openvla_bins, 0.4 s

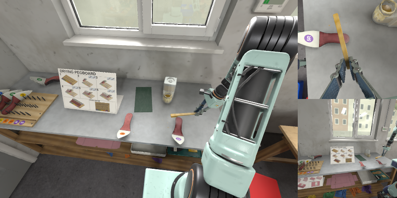R 316 86 790, -28 59 76, -3 -79 61, 13. Base. Head 6 49. Camera 764, 0 -66 -75

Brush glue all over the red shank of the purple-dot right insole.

95 61 123 125 150 109 17 128 128 128 128 128
